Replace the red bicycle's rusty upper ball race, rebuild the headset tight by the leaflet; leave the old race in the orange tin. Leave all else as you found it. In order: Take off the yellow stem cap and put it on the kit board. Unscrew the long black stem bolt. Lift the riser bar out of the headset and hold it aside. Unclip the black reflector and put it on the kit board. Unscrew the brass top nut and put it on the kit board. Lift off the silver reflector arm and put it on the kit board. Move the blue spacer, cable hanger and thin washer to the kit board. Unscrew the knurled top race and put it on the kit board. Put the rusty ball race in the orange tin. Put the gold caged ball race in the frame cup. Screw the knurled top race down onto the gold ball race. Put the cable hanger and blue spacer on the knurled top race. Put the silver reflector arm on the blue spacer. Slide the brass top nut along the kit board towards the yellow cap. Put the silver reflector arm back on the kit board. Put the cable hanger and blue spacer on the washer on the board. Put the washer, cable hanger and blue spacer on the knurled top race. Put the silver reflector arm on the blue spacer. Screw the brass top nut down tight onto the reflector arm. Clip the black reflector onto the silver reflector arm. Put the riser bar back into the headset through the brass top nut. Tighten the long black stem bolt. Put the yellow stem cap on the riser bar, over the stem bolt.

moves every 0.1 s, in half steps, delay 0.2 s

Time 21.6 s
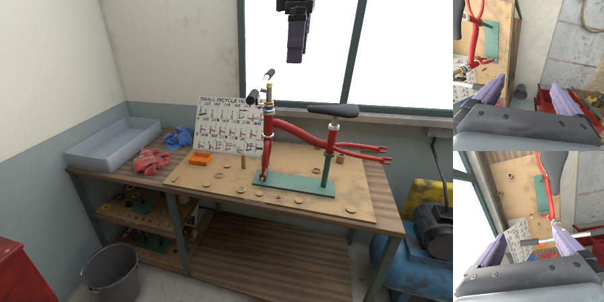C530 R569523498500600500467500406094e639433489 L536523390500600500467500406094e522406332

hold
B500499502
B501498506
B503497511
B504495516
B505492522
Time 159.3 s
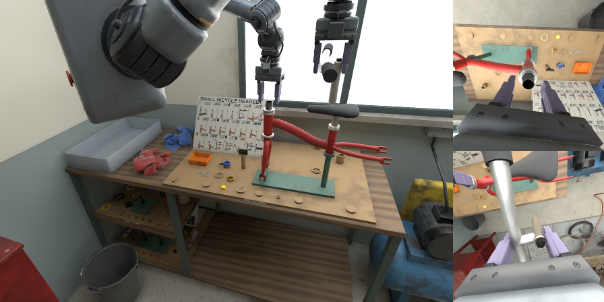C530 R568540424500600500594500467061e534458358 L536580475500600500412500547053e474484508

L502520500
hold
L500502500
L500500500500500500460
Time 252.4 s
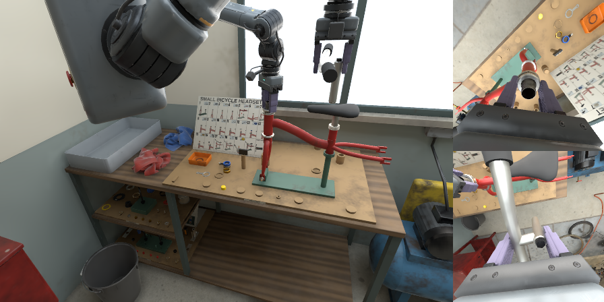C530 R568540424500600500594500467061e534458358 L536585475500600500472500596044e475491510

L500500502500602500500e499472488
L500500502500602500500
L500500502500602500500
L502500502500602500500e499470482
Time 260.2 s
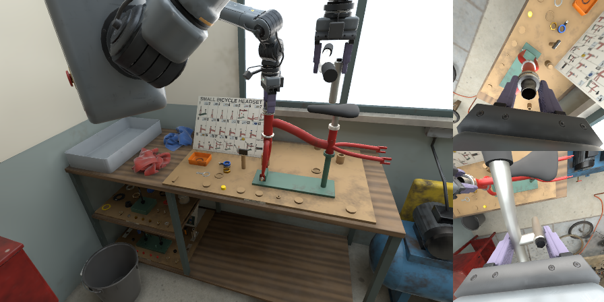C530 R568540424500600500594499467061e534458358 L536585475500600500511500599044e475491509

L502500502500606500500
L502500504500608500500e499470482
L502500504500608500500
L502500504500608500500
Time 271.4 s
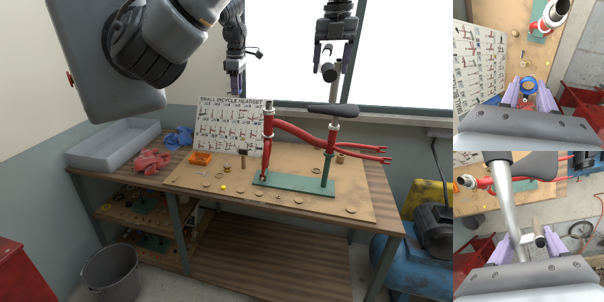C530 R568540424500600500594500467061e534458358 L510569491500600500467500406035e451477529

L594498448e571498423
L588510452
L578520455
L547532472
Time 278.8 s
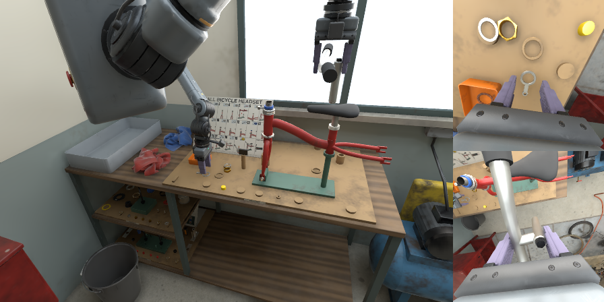C530 R568540424500600500594500467061e534458358 L466662492500600500468500405050e437542540

L502528502e484530493
L500526502e488524493
L502516500
L504512500
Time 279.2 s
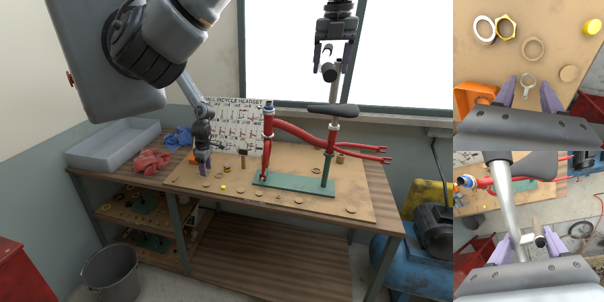C530 R568540424500600500594500467061e534458358 L466666492500600500468500405050e435546539

L502512500
L500508500
hold
hold
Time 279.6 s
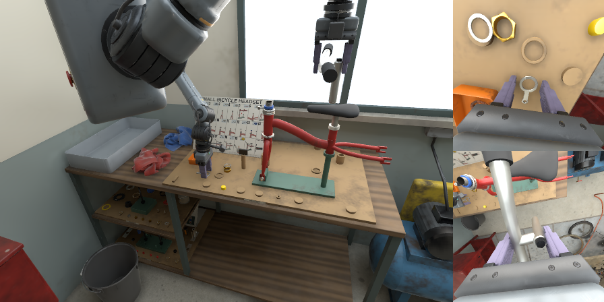C530 R568540424500600500594500467061e534458358 L466669492500600500468500405050e435547538

L500500500500502500460
L500500500500502500460
L502500500500500500460
hold
L500500500500500500460
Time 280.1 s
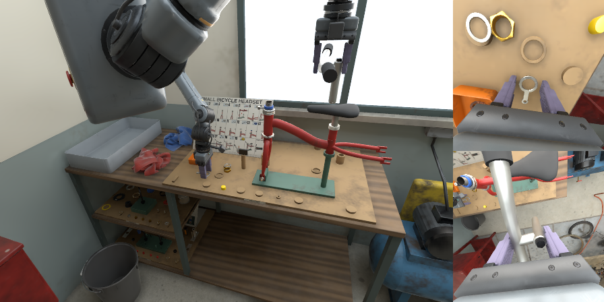C530 R568540424500600500594500467061e534458358 L466669492500600500467500405046e435547538

L500500500500500500490
L500500500500500500490
L502500500500500500490
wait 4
L502474500
L502448500
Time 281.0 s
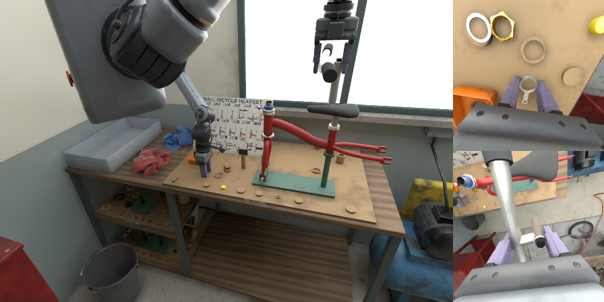C530 R568540424500600500594500467061e534458358 L466669492500600500467500405037e436547538

L508424500
L514406499
L524398497
L526396495
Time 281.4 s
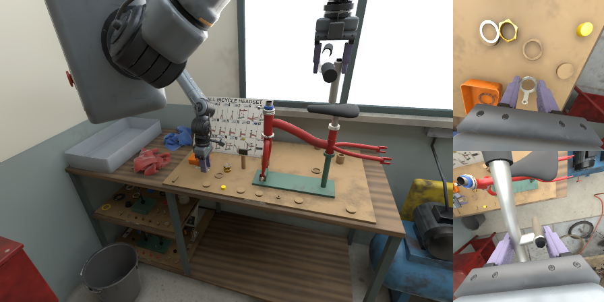C530 R568540424500600500594500467061e534458358 L467656492501600500467500405037e434539542

L528396493e518442511
L528396495e520440507
L528394495e518440505
L526394495e518432503
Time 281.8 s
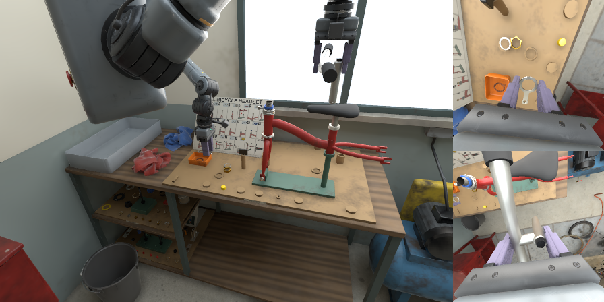C530 R568540424500600500594500467061e534458358 L473633491501600500467500405037e437527545

L526396495e524414497
Re500500500 L528396493e522410493
L528396495e517404489
L526396495e511394482
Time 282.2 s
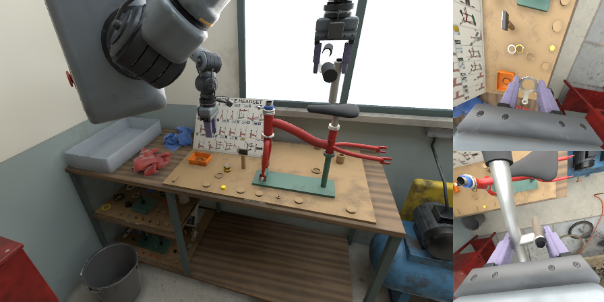C530 R568540424500600500594499467061e534458358 L479610490501600500467501405037e441509544

L528396495e503396480
L530398493e499400474
L540402492e501414472
L553410488e511436468
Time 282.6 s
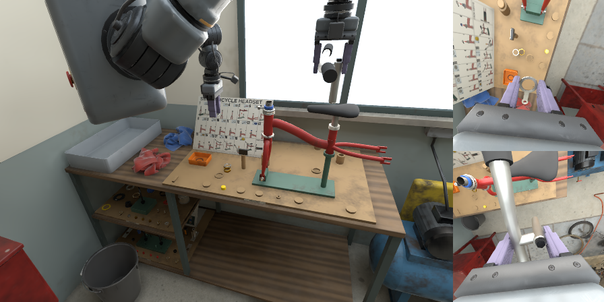C530 R568540424500600500594500467061e534458358 L485587488500600500467501405037e442487540

L571430481e532446455
L589452478e549450442
L601476476e563472439
L605492475e569494441
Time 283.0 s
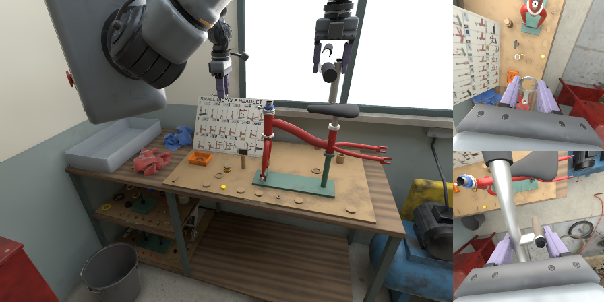C530 R568541424500600500594499467061e534459358 L498569485500600500467500405037e448474530

L605500473
L605502475
L599510474
L589520478
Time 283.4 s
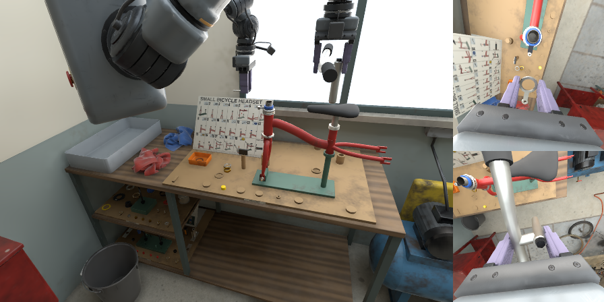C530 R568540424500600500594499467061e534458358 L520567479499600500467500405037e463474516

L555534486
L522540495
L504528500
L500510502
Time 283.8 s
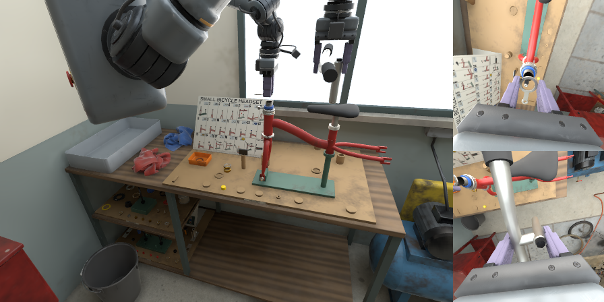C530 R568540424501600500594499467061e534458358 L536572475500600500467500406037e473480507

hold
hold
hold
hold
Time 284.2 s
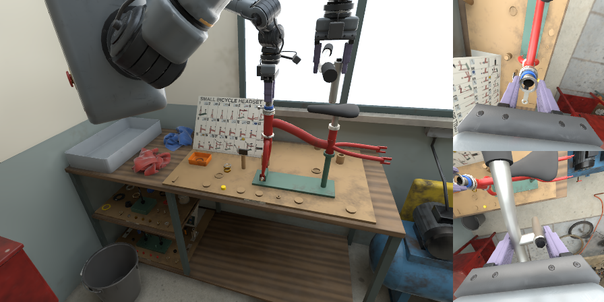C530 R568540424500600500594500467061e534458358 L536575475500600500467500405037e473481507

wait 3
L502502500
L502506500
L502510500
L502512500
L502510500
L500510500
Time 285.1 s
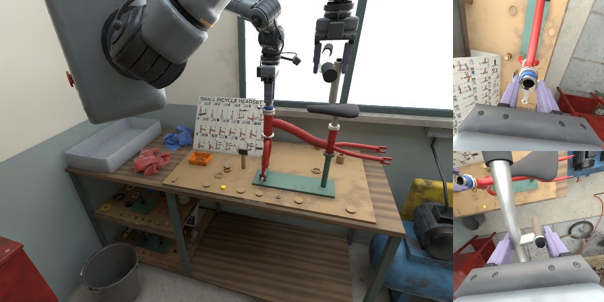C530 R568540424500600500594500467061e534458358 L536577475500600500467500405037e473482507

L500512500
L502512500
L502510500
hold
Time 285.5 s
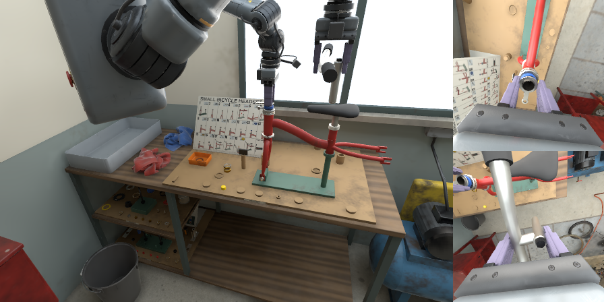C530 R568540424500600500594500467061e534458358 L536579475500600500467500405037e474483507

hold
hold
L500498500500500500511
hold
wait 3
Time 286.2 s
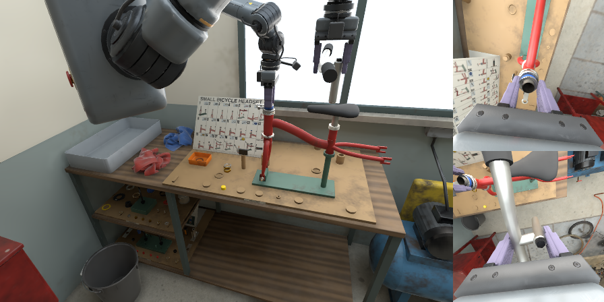C530 R568540424500600500594500467061e534458358 L536580475500600500467500405037e474484507

hold
L502496500500496500500
L502478500500482500500
L496456500500466500500
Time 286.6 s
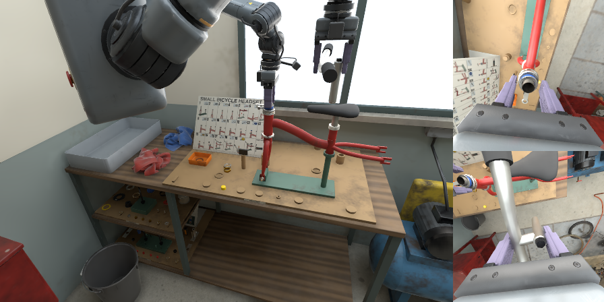C530 R568540424500600500594500467061e534458358 L536580475500600500468500405048e474484507

L476444505500444500500e475474523
L450446506500426500500e460462534
L424468509500420500500e448468550
L403490510500422500500e441474555
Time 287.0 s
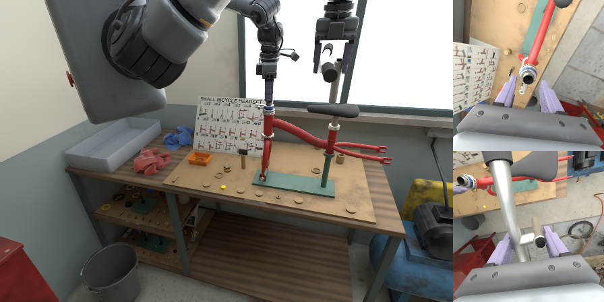C530 R568540424500600500594500467061e534458358 L532570476500600500500500400048e469478512

L395504509498422502500e439488559
L397514509498418502500e445506560
L410536508500412502500
L426558507500406500500
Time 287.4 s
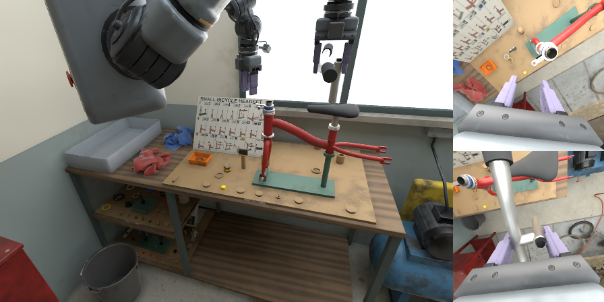C530 R568540424500600500594500467061e534459358 L512568478500600500557500418048e456475525

L452580504500410500500
L474596501500414502500
L488604497500418502500e526570503
L496606498500422500500e524570501
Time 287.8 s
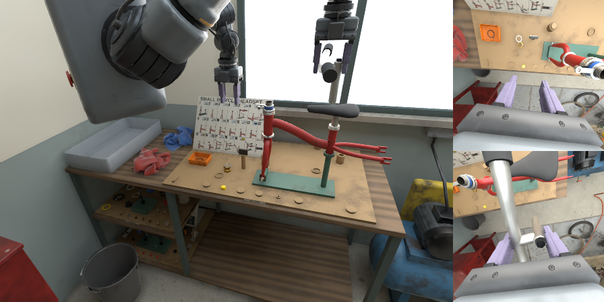C530 R568540424500600500594500467061e534458358 L497583479500600500596500472048e454489532

L498604500500424500500e518576503
L496604500500424500500e514582501
L496606500500426500500e512582497
L498604498500426498500e506580496
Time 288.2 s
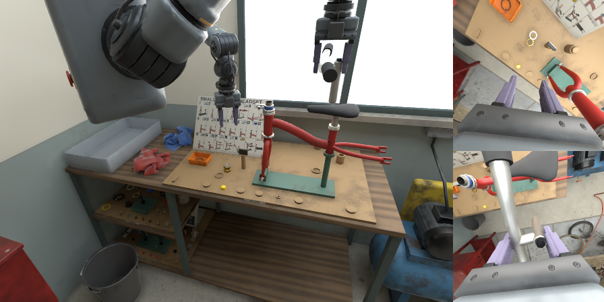C530 R568541424500600500594500467061e534459358 L496606479499600500595501531048e459505532

L498604500500424498500e502584492
L496604500500426500500e498584490
L498604498500434500500e497580486
L498604498500442498500e495580482
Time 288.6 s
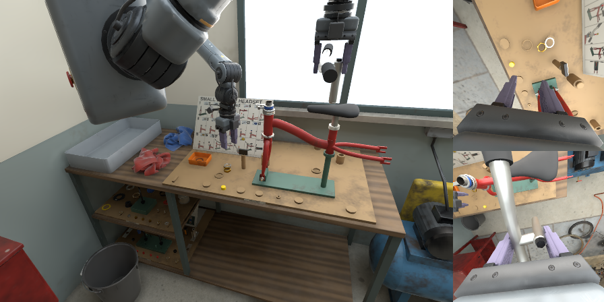C530 R568540424500600500594500467061e534458358 L495629479500600500563500578048e460524530

L498600500500464498500e497570478
L498594500500484500500
L502574500
L502550500
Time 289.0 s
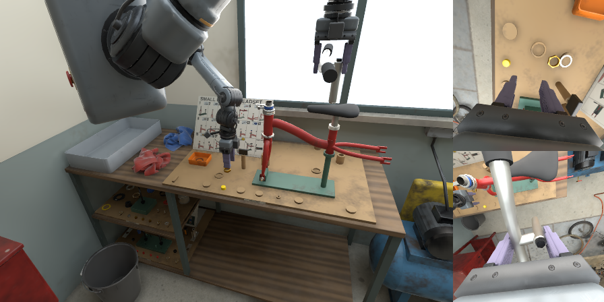C530 R568540424500600500594500467061e534458358 L495652479499600500531500595048e460539525

L502524502
L500508502
L502500500
hold
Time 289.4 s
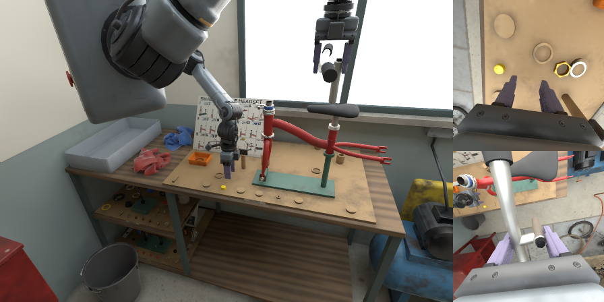C530 R568540424500600500594500467061e534458358 L495662479500600500530500595048e459544523

hold
hold
hold
L499500514500522500497
L497498528500546500495
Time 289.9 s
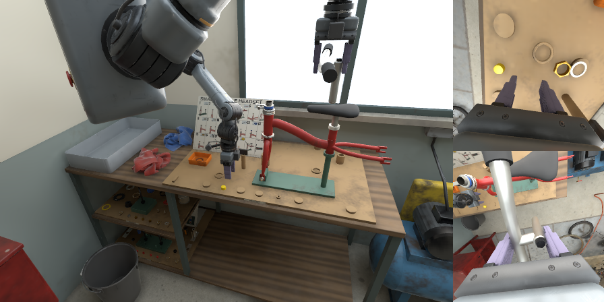C530 R568540424500600500594500467061e534458358 L495662479500600500530500595048e459544523

L494496542500568500500e493478520
L492496548500586500500e483482525
L490496552500592500500e477486527
L490498550500588500500e473490527
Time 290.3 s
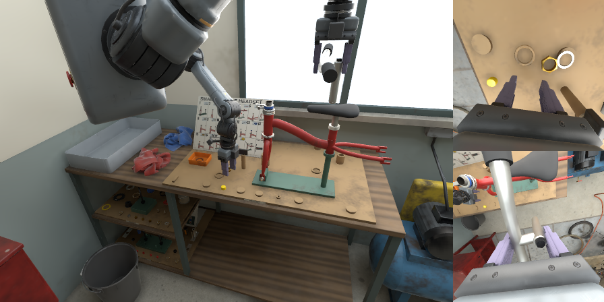C530 R568540424500600500594500467061e534459358 L494661487500600500572500570043e458540527

L494498540500572498500e477496521
L497498526500550500500e479502515
L499498512500526500500e488504507
L500500504500508500497
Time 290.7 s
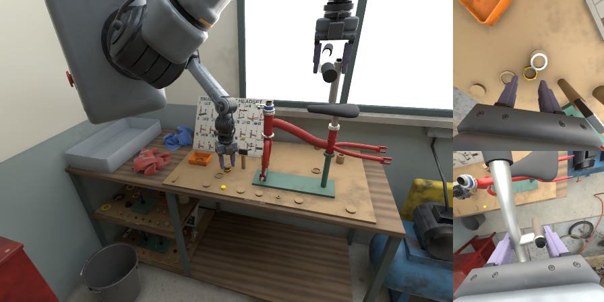C530 R568540424500600500594500467061e534458358 L492660495500600500597500523043e453539532

hold
hold
hold
hold
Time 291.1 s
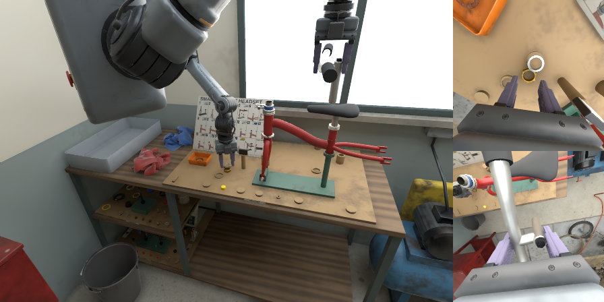C530 R568540424500600500594500467061e534458358 L492660496500600500598500519040e452539532

hold
L500514500500498500500
L500526502
L500524500500498500500
L500518500
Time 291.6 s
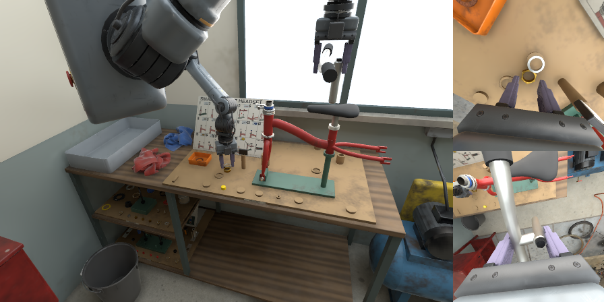C530 R568540424500600500594500467061e534458358 L492663496500600500598500520040e452541531

L500516502
L500514502
L502506500
hold
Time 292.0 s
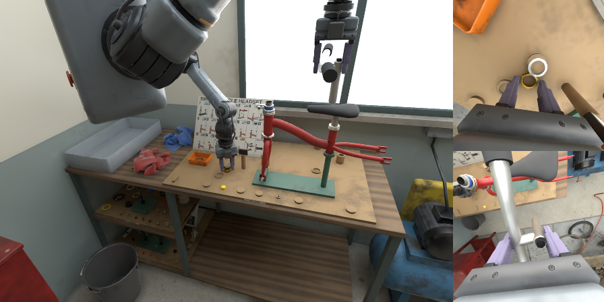C530 R568540424500600500594500467061e534458358 L491667496500600500598500521040e452544530

L502500500500500500460
hold
hold
hold
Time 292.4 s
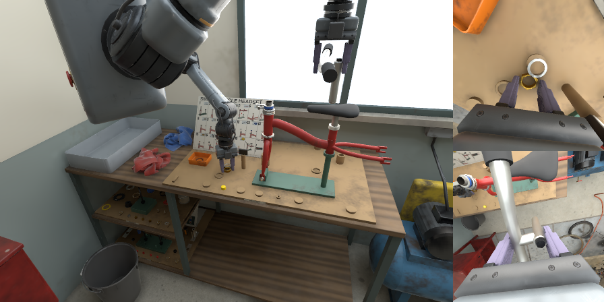C530 R568540424500600500594500467061e534458358 L492667496500600500598500521039e452544529

hold
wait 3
L500500494
L501498488
L503492482
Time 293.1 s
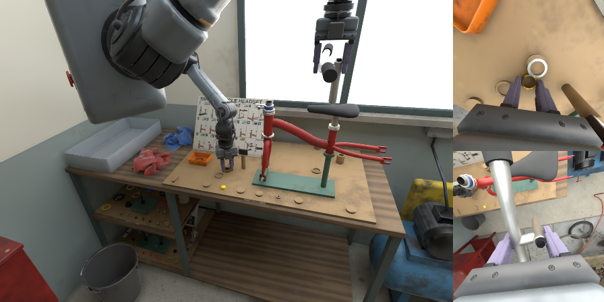C530 R568540424500600500594500467061e534458358 L492667496500600500598500521031e452544529

L505488480
L510486466
L512486448
L515492437
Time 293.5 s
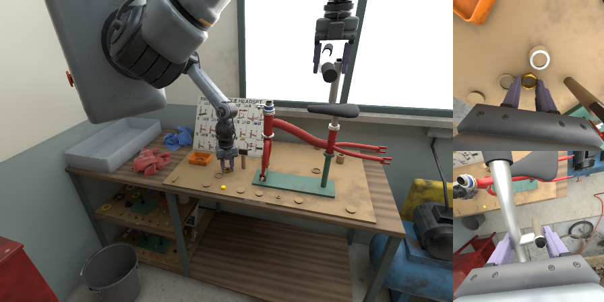C530 R568540424500600500594500467061e534458358 L492665491500600500598500521031e454544528

L515500437e530512465
L512514454e523514469
L507522478500498500515e513516477
L502516492
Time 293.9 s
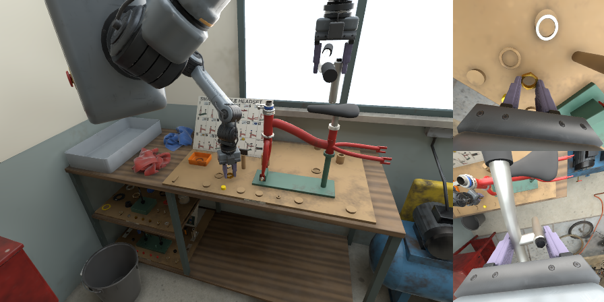C530 R568540424500600500594499467061e534458358 L495665478500600500598500521031e460547521

hold
hold
L500502500
hold
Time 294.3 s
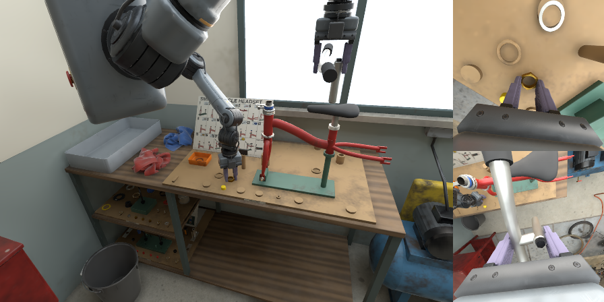C530 R568540424500600500594500467061e534458358 L495667477500600500598500521041e460548520

hold
hold
hold
L502476500500512500500
L502450500500522500500
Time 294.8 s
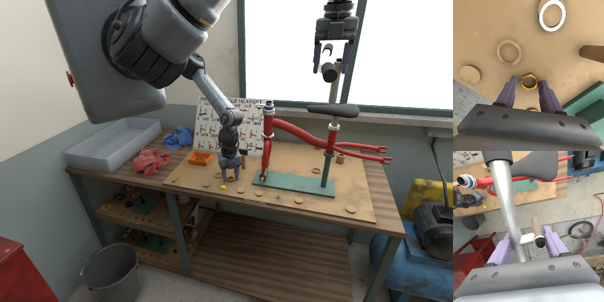C530 R568540424500600500594500467061e534458358 L495668477500600500598500521046e460548520

L504424502500532500500
L502408502500540500500
L502398502500544500500e509420526
L502396504500546500500e509416520
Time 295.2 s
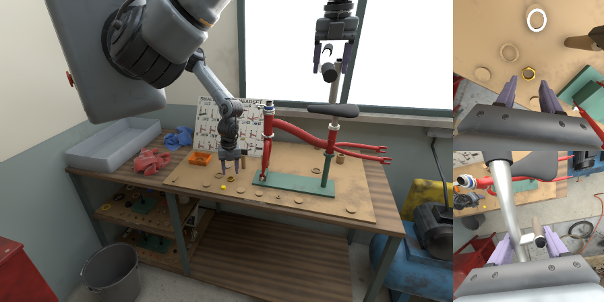C530 R568540424500600500594500467061e534458358 L496652477500600500600500498046e461537525

L504396502500546500500
L504396502500546502500
L504394504500546502500
L504394504500546500500
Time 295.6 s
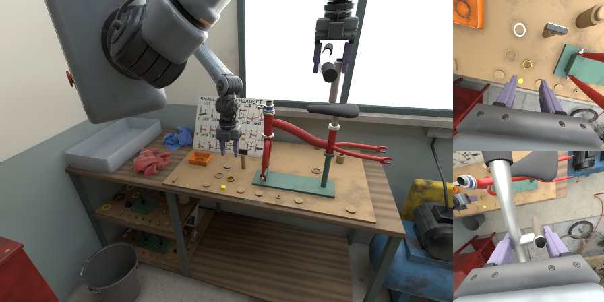C530 R568540424500600500594500467061e534458358 L496629478500600500593500464046e462519529

L504396502500546500500e492416506
L502398502500546502503
L504396502500546502500
L504396502500546500500
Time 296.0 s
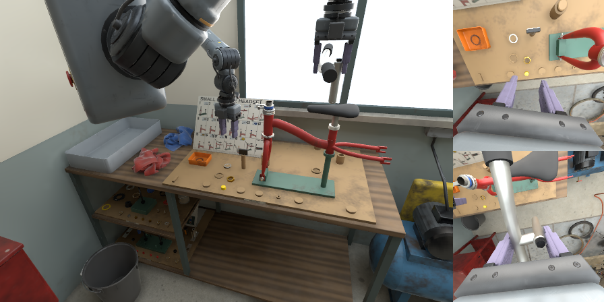C530 R568540424500600500594500467061e534458358 L496606478500600500575500434046e459501531

L504396502500546500500
L508396502500548502500
L524400501500552502500e485430483
L542410498500556500500e497436472
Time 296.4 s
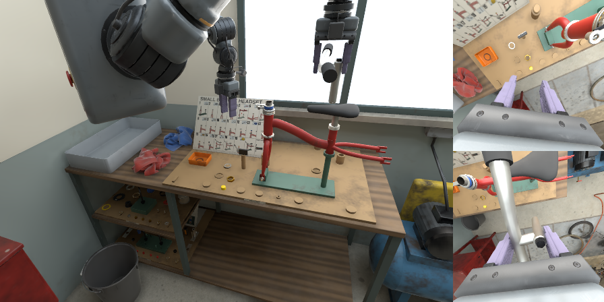C530 R568540424500600500594500467061e534458358 L497583479500600500546500411049e454486532

L568434495500558500500e520454459
L590460492500556500500
L603482491500552500500
L605498491500548500500
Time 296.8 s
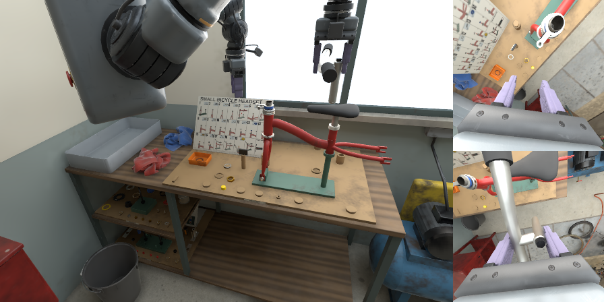C530 R568540424500600500594499467061e534458358 L511568478500600500505500400049e457476523

L599510490500544500500
L589516490500540498500
L558528495500526498500
L524538499
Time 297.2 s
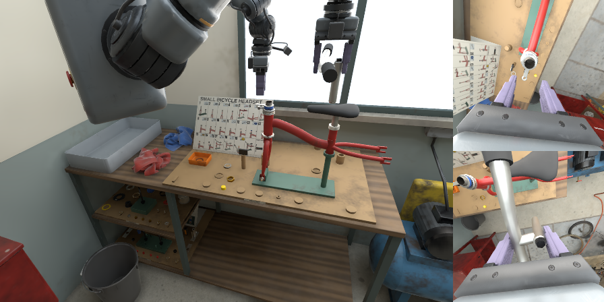C530 R568540424500600500594499467061e534458358 L532569476500600500472500404049e470477509

L506528500500502498500
L502510500
hold
hold
